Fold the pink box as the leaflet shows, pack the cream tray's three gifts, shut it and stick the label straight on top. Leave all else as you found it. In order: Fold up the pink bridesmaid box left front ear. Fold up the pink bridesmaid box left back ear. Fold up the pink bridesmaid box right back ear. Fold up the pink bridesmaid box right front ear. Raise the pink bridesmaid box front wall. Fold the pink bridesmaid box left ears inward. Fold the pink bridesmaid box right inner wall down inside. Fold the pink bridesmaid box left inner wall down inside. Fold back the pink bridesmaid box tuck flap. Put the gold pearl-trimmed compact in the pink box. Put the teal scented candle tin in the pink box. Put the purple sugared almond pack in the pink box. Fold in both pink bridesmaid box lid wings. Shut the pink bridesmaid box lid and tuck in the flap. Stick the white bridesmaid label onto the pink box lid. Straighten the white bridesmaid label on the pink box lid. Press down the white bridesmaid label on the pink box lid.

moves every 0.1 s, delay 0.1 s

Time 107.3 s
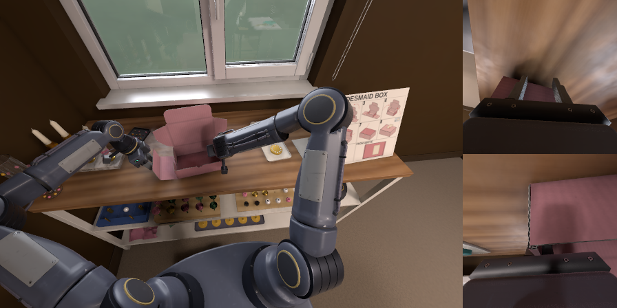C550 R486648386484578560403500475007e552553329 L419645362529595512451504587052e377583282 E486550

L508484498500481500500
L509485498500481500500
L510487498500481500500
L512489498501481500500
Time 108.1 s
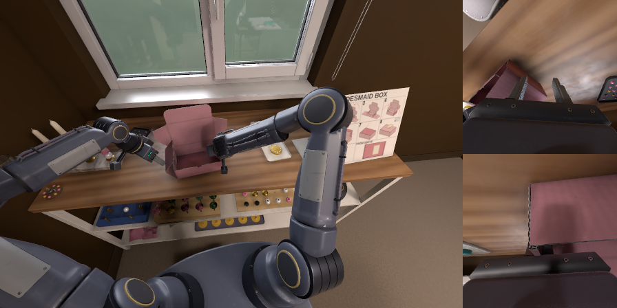C550 R485648386484578560403500475007e552553329 L426635360520594526413505549052e381567276 E486550

L513498498502482496500e506488495
L512497498502482496500e507486495
L512497498502482495500
L511497498503482495500
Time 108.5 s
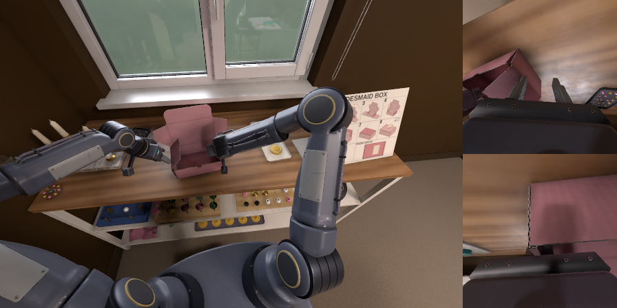C550 R485648386484578560403500475007e552553329 L431634360517592534403509524052e384562273 E486550

L512497498503483495500
L514498500503483494500
L519500502503483493500
L523502507503483492500
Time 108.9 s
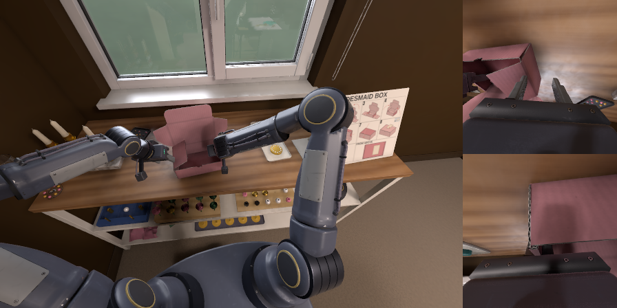C550 R486648386484578560403500475007e552553329 L435633359515590541401515503052e388556271 E486550

L520503511504483493500
L517504516506488497500e514497516
L513505518507493502496e515498518
L506510519508495509500e518498522
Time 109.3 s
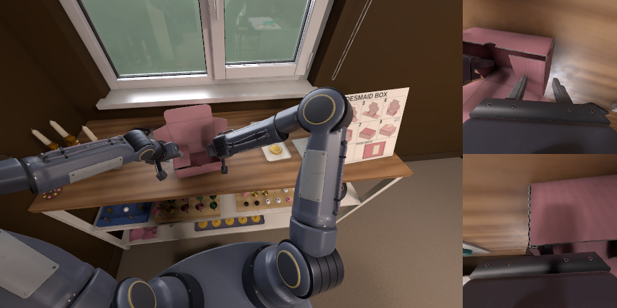C550 R485648386484578560403500475007e551552329 L444634365511585551405524482052e394552276 E486550

L497514518508495514485
L492517517507495517500
L489517514506495516470
L491514509505497511500
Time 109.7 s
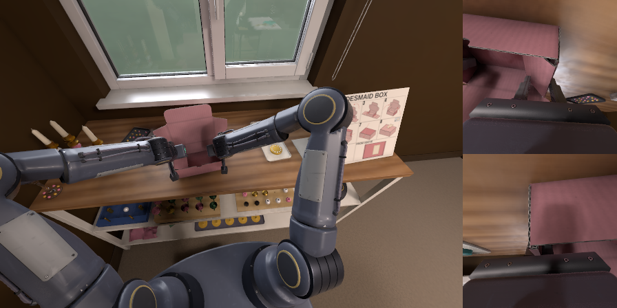C550 R486648386485578561403500475007e551553329 L442640372491580560403506476032e402552286 E486550

L493513504503499505490
L494510501501499502490
L497508500500499500491
hold
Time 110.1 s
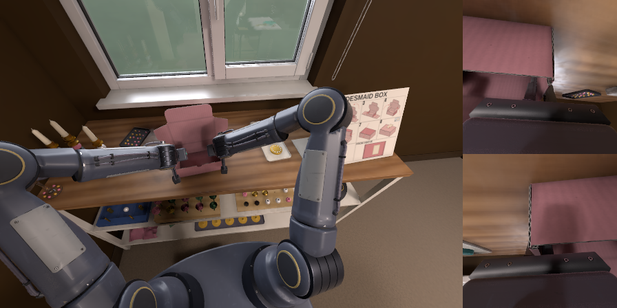C550 R486648386486578561403501476007e551553329 L438644373483576562403499474009e405554291 E486550

hold
hold
hold
hold
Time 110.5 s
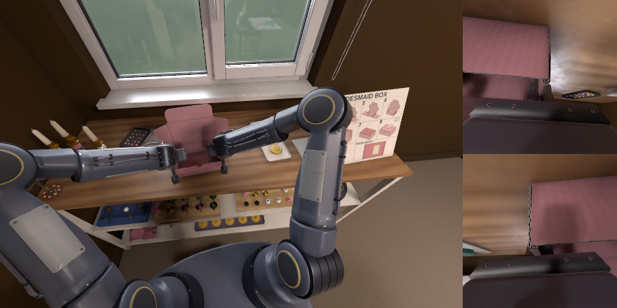C550 R486648386486578561403501476007e551553329 L438644373484576562403500475006e404554291 E486550

L501504501
L501505501500499500509
L501508501
L501511501
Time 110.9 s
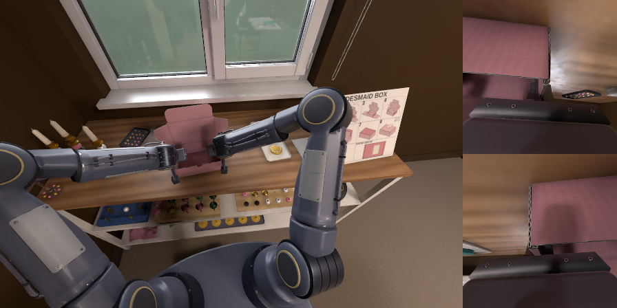C550 R486648386486578561403501476007e551553329 L438644373484576563403500475006e404554291 E486550

L501514500
L501516500499499500509
L501513500499499500500
L501512501
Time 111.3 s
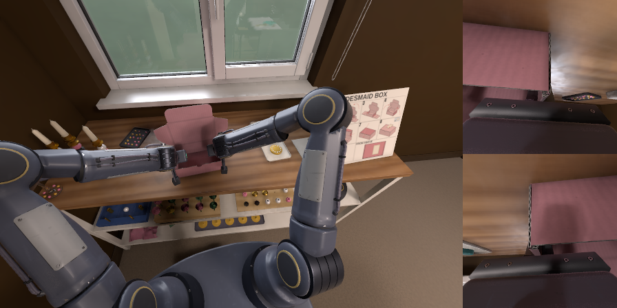C550 R486648386485578561403501476007e551553329 L438647373484577562403500475007e404555292 E486550

L501511501501500500509
hold
hold
hold
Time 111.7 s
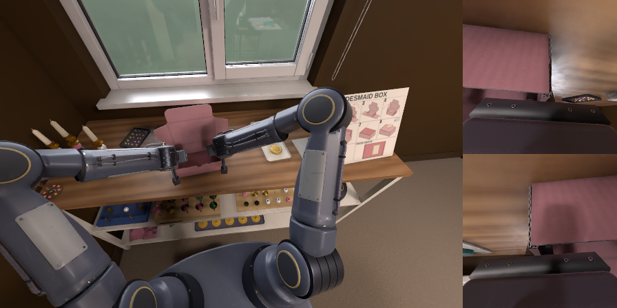C550 R486648386485578561403501476007e551553329 L438648373484578561403500475007e404556293 E486550

hold
R499508500503499502510
R499508500503499502509
hold
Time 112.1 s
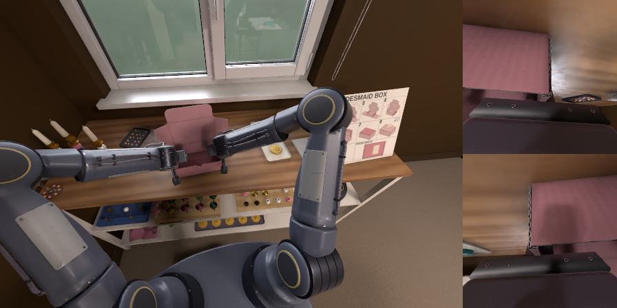C550 R486648386485578561403500476007e551553329 L438648373484578561403500475007e404556292 E486550

hold
hold
R500508501503499500500
R500504501
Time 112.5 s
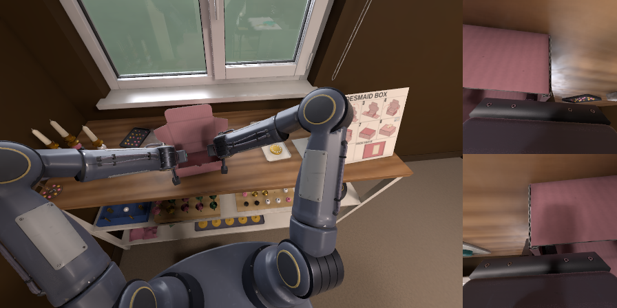C550 R485648386484578560403499475016e552553329 L438648373484578561403500475007e404556292 E486550

R500496501
R502483493
R506467479
R509459470502499500500
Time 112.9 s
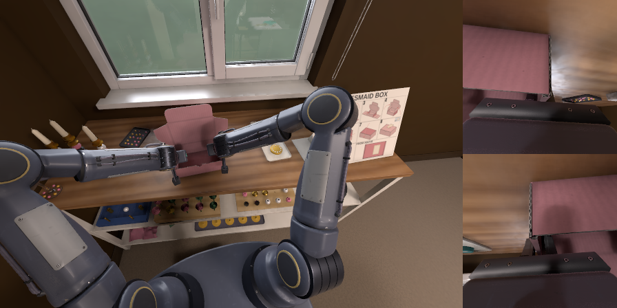C550 R486645385484578561403500475016e552551327 L439647373484578561403500475007e404555292 E486550

R509460471502497499500
R507469480502494496504
R504476491502490492500
R502484499502488489508
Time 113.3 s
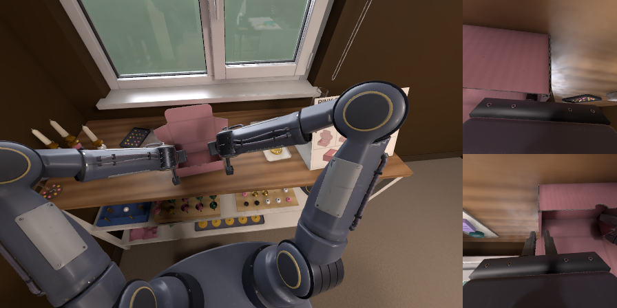C550 R489630374483576563404503471016e559541313 L438648373484578561403500475007e404556292 E486550

R501486503503486488500
R501487504503485488505
R501487505503485488500
R501488504503486488503
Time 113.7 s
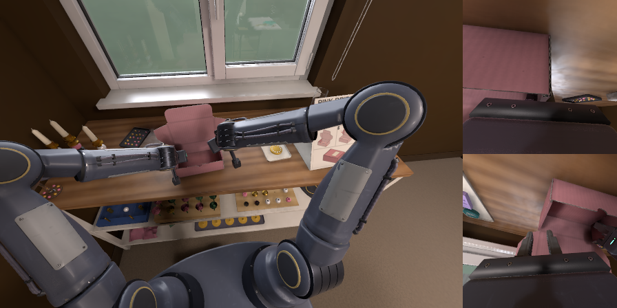C550 R490623375484577562416522451028e561539310 L438648373484578560403500475007e404556292 E486550

R500488504504485488500
R501487504504485488504
R501487504503485488500
R501488504503486488503
